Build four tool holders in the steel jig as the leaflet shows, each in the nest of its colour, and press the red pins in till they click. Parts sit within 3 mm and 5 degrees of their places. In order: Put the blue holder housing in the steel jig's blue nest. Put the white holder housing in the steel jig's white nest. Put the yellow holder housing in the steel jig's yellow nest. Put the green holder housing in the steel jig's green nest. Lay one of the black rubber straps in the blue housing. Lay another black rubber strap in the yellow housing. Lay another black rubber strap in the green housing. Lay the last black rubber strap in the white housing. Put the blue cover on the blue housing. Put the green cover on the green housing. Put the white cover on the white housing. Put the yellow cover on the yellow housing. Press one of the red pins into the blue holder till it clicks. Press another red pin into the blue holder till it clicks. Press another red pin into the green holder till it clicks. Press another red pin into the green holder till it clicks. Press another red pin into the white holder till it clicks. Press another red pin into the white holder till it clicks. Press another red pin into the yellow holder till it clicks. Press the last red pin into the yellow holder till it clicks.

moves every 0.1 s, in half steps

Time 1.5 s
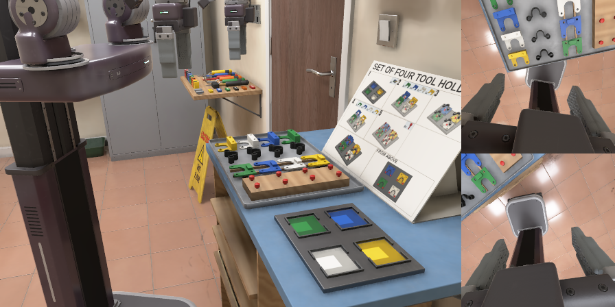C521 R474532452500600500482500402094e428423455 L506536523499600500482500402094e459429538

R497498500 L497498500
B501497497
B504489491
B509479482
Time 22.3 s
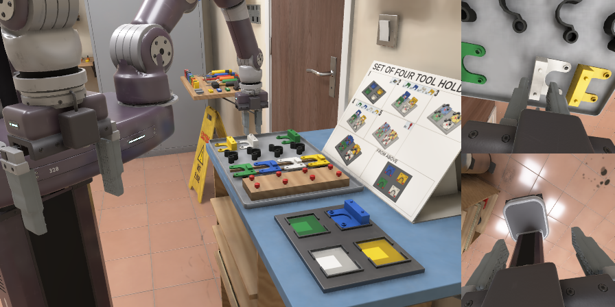C521 R455554351500600500441500419094e415446373 L514600547500600500403500477029e493485514

L500524497
L498522499
L498518499
L498514499
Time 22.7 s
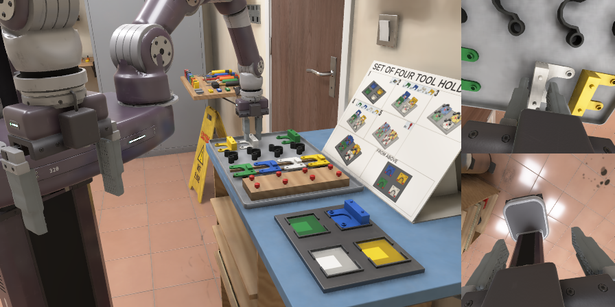C521 R455554351500600500441500419094e415446373 L514605546500600500403500477029e494489515

hold
hold
L498498499500500500471
hold
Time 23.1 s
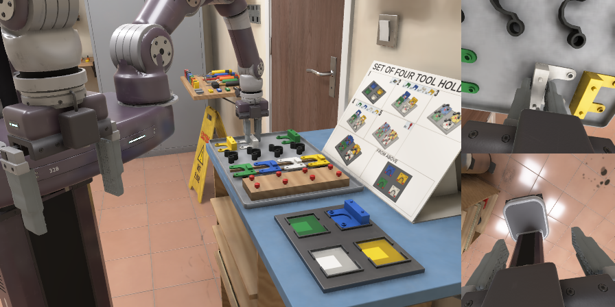C521 R455554351500600500441500419094e415446373 L514606546500600500403500477017e494489515

hold
hold
L500494497
L500478497
L499458494
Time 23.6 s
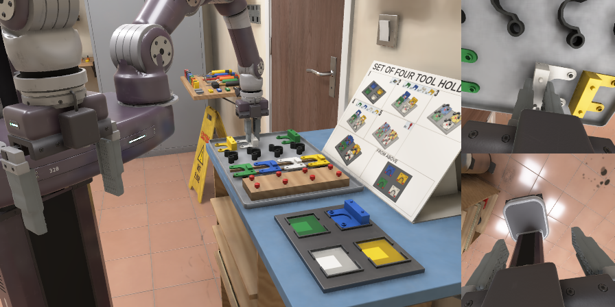C521 R455554351500600500441500419094e415446373 L514605546500600500403500477017e494488515

L501438481
L507430460
L513444431
L519464405
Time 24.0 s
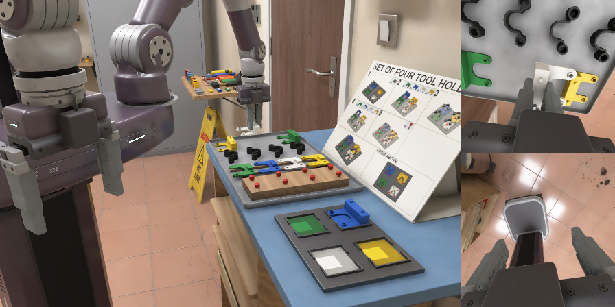C521 R455554351500600500441500419094e415446373 L516592538500600501403500477017e493477507

L523482393
L523492390
L521498392
L521498389
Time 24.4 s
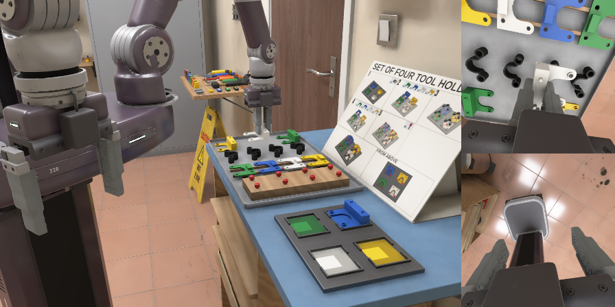C521 R455554351500600500441500419094e415446373 L521590516499600501403500477017e497470494

L521498389
L521498389
L521498389
L521500389
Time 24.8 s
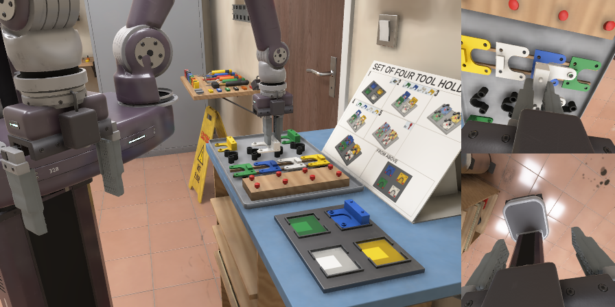C521 R455554351500600500441500419094e415446373 L526590494499600501403500477017e502468481

L521500389
L521498389497500498500
L521498389
L518498390
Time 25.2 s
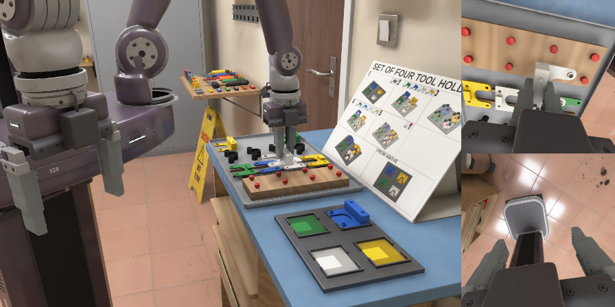C521 R455554351500600500441500419094e415446373 L531590471500600501403500476017e506467466

L518498390
L520498391
L521500389
L519500388
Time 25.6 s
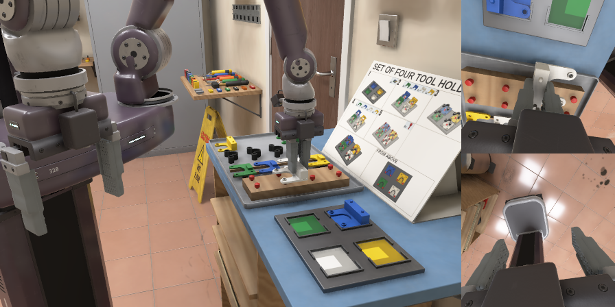C521 R455554350500600500441500419094e415446373 L536590449500600501403500476017e508469451

L519498388
L518498390
L519498392
L518498390497500500500
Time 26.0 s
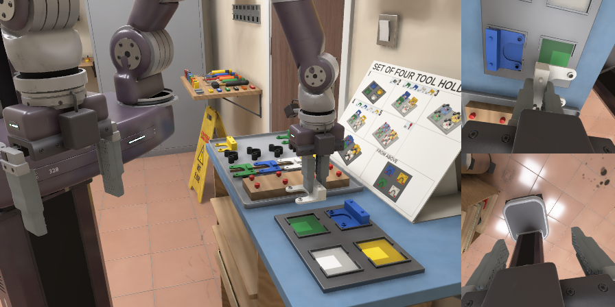C521 R455554350500600500441500419094e415446373 L541590429500600502403500476017e508472437

L518498390
L518502390
L519508392
L517518401
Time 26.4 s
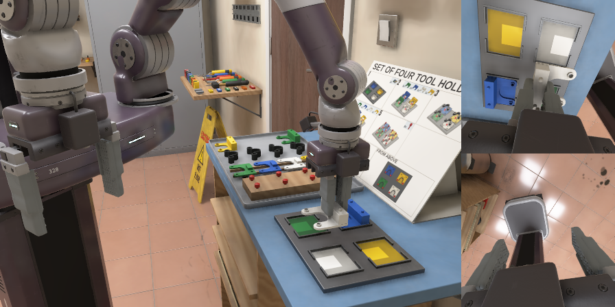C521 R455554350500600500441500419094e414446373 L546591403500600502403500476017e509478424

L512530429
L505540462
L502538484
L501530496
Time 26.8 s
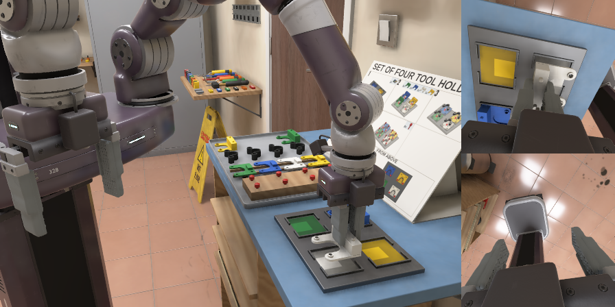C521 R455554350500600500441500419094e414446373 L548598393500600501403500476017e511487418

L500518500
L499508502
L497502500
hold
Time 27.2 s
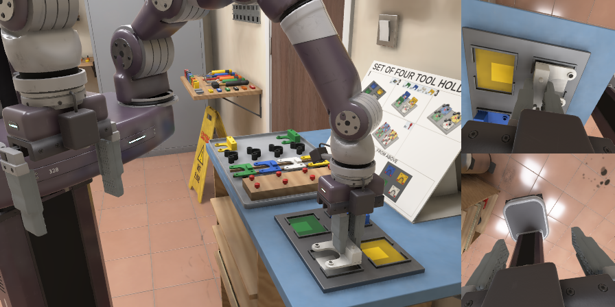C521 R455554350500600500441500419094e414446373 L548601393500600501403500476017e512489417

hold
hold
hold
L499498502
L498498503
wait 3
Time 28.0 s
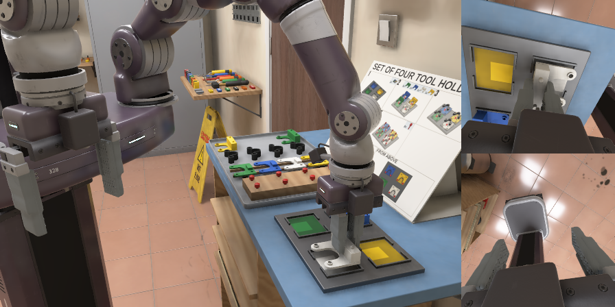C521 R455554350500600500441500419094e414446373 L548601394500600501403500476017e512489417

L502500501496502495500
L504504501493502490500
L504506501
L499506502498500496500
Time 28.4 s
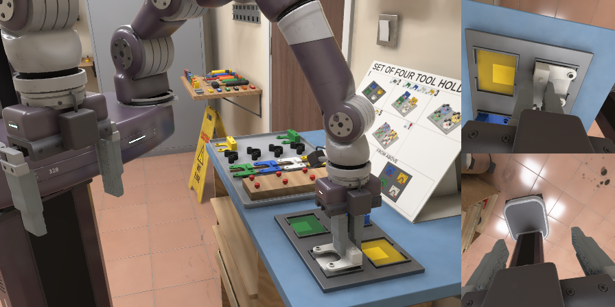C521 R455554350500600500441500419094e414446373 L549602393504600497403504477017e512489418

L496502502
L492500504500500500500
L495502504504500505500
L498506503507500510500
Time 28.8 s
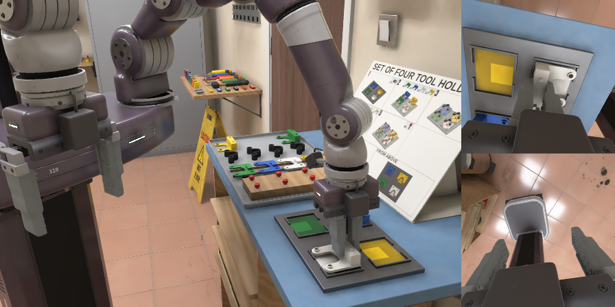C521 R455554350500600500441500419094e414446373 L548603394504600498403503477017e512489418

L499508502506502509500
L502508501
hold
hold
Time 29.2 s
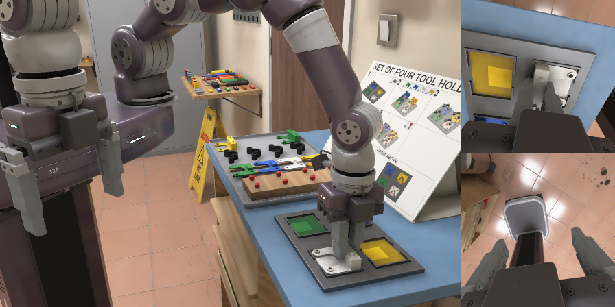C521 R455554350500600500441500419094e414445373 L548605394500600500403500478017e513492417

hold
L499500502500500500500
L499500502500500500512
hold
hold
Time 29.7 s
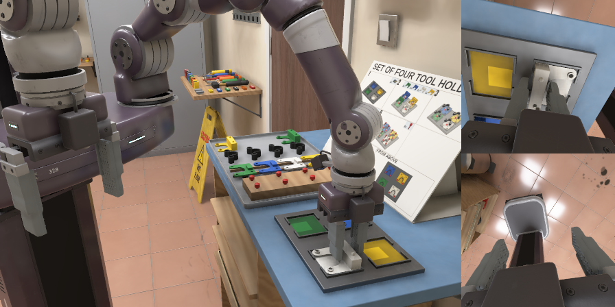C521 R455554350500600500441500419094e414446373 L548605394499600501403500478029e513492417

hold
L497494500
L497476500
L498456506
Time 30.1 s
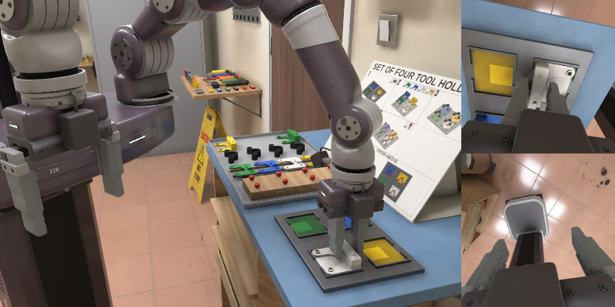C521 R455554350500600500441500419094e414446373 L549602394500600500403500478029e513491417

L496444529
L493442557
L489456586
L487476604
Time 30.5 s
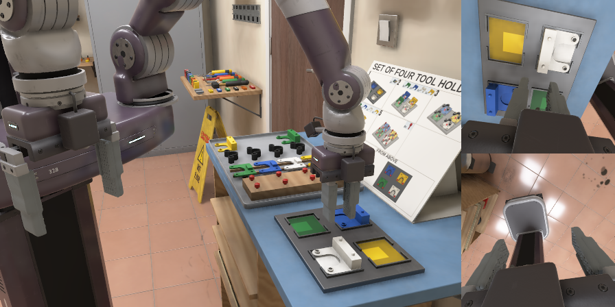C521 R455554350500600500441500419094e414446373 L547592407500600500403500478029e510480425

L484492611
L481496615
L478498615
L477500614
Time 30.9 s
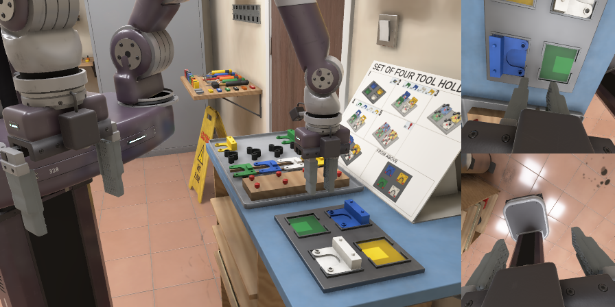C521 R455554350500600500441500419094e415446373 L543591428500600499403500478029e510473439

L475500613
Re500502500 L472498613503498500500e502482566
L470498614
L469500611
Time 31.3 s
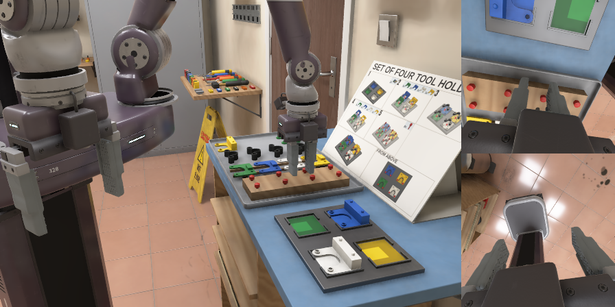C521 R455554350500600500441500419094e414446373 L537591454500600499403500477029e510470453

L466500611
L464498612
L461500612
L460500609
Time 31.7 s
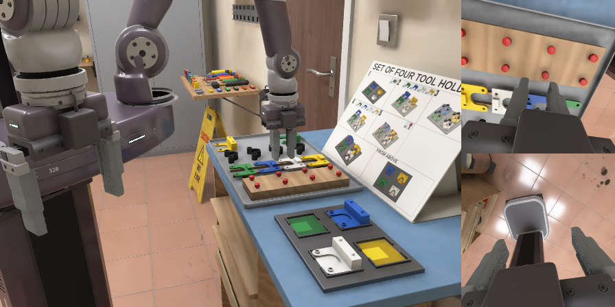C521 R455554351500600500441500419094e414446373 L530591474500600499403500477029e507468469

L459498608
L457498607
L454500608
L453500606
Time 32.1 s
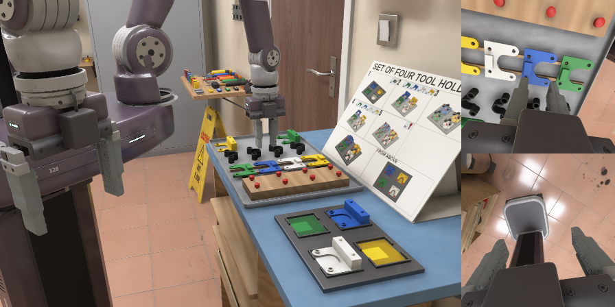C521 R455554351500600500441500419094e414446373 L520592499500600499403500477029e501468484

L450498607
L450498607
L448498603
L446500602
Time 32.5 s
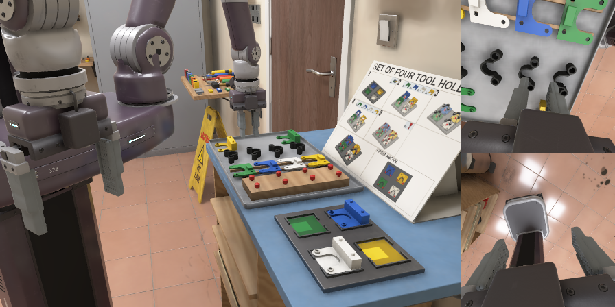C521 R455554351500600500441500419094e414446373 L509591520500600499403500477029e492470498

L446504602
L446508599
L453518582
L463526562
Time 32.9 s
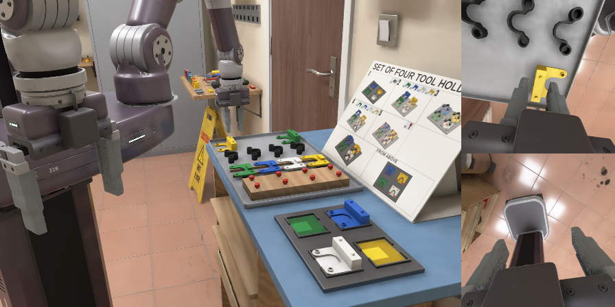C521 R455554351500600500441500419094e414446373 L499595539500600498403500477029e484474510

L477528535
L489526515
L498518503
hold
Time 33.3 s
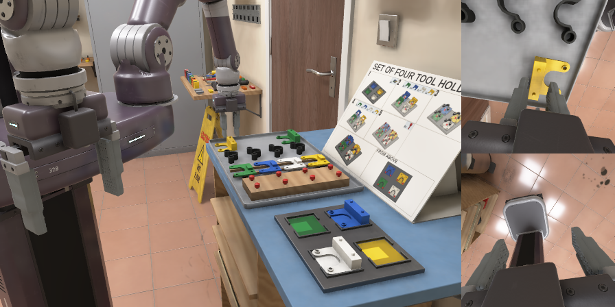C521 R455554351500600500441500419094e414446373 L497599542500600499403500477029e483479514

L498498499
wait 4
L500498497
hold
L500498497
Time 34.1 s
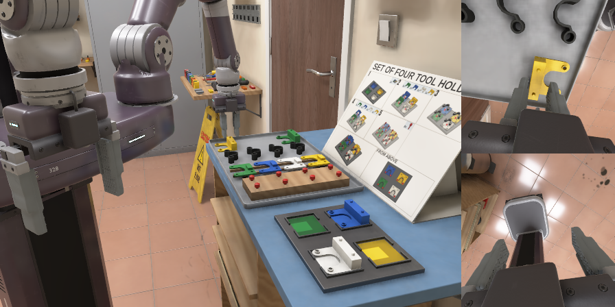C521 R455554351500600500441500419094e414446373 L496599542500600500403500477029e483479514

hold
hold
L501510498502498501500
L503520500
L503524500
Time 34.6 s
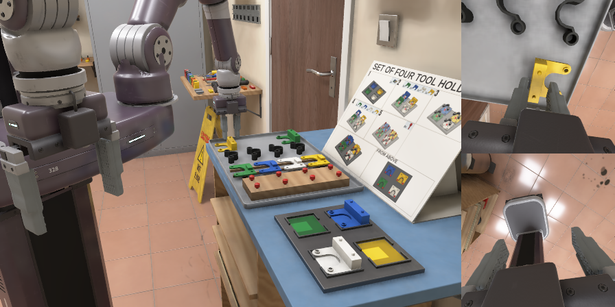C521 R455554351500600500441500419094e414446373 L497602542499600500403499476029e484481515

L501524498
L498518499
L498512499
hold
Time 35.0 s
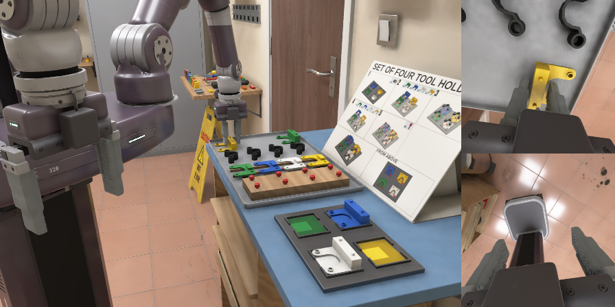C521 R455554351500600500441500419094e414446373 L497606542499600500403499476029e485484516

hold
L498498499501500498471
hold
hold
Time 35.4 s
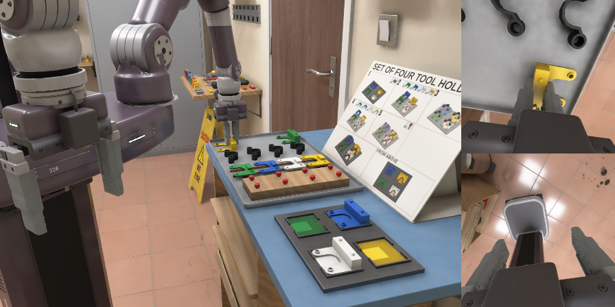C521 R455554351500600500441500419094e414446373 L497606542500600500403500476017e485485517

hold
L500496497
L500478497
L501456496
L507436483
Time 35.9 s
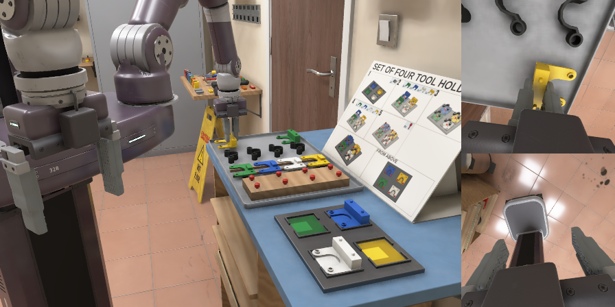C521 R455554351500600500441500419094e414446373 L497602542500600501403500476017e484481515

L517426463
L531440433
L542462412497500500500
L547482401
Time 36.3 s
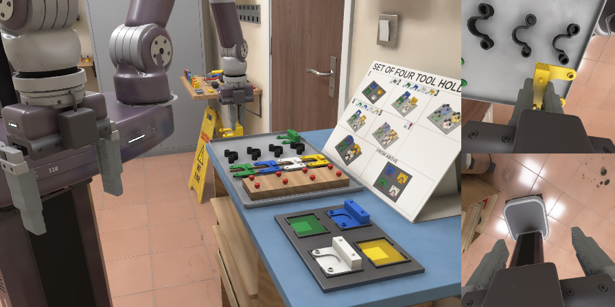C521 R455554351500600500441500419094e414446373 L503590530500600501403500476017e487470503

L549492398
L549496395
L549498395
L547500394
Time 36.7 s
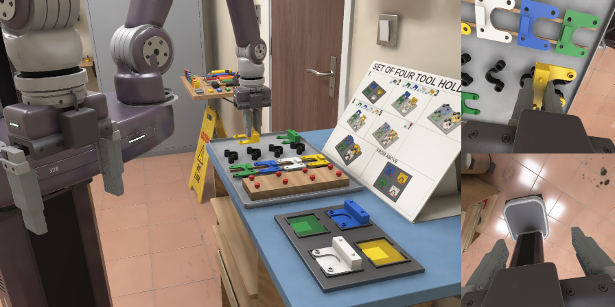C521 R455554351500600500441500419094e414446373 L513589512499600501403500476017e495467491

L549500395
L549500395
L549498395
L547498394
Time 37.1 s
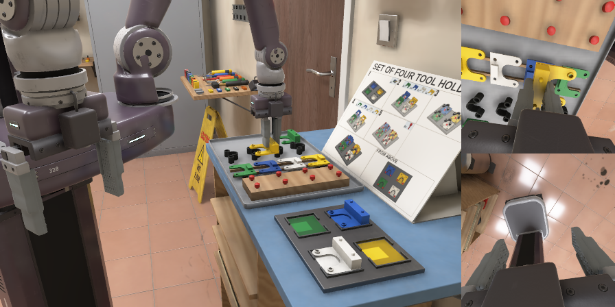C521 R455554351500600500441500419094e414446373 L525589488499600502403500476017e502467477

L547498394
L548500396496500499500
L548500396
L548498396
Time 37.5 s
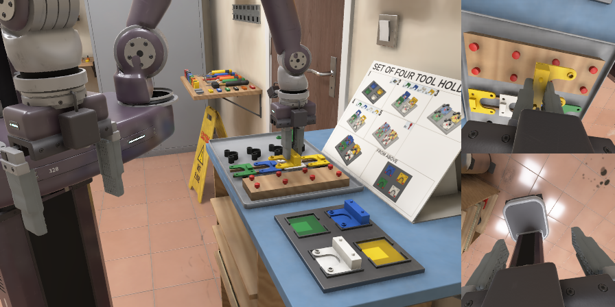C521 R455554351500600500441500419094e414446373 L536589467499600501403499476017e508468463

L546498395
L546498395
L549498395
L548498396
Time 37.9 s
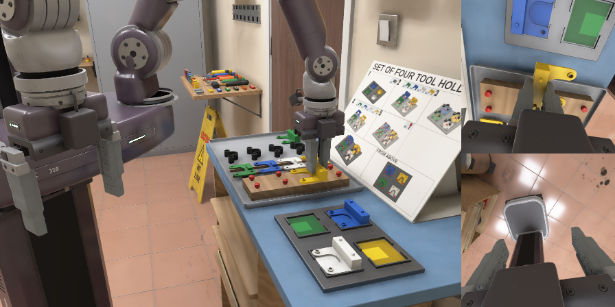C521 R455554350500600500441500419094e414446373 L545589448499600501403500476017e512472449

L549498395
L548500396
L547500398
L547500398
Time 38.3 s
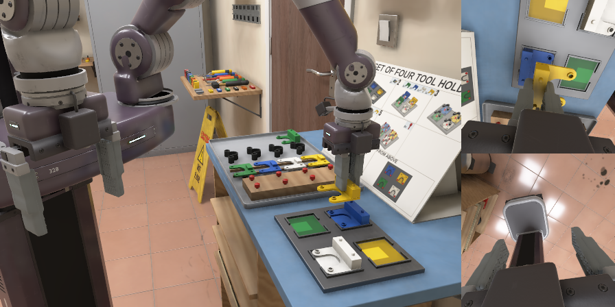C521 R455554350500600500441500419094e414446373 L558589424499600501403499476017e515478437

L547502398
L545510400
L542520407
L529534432
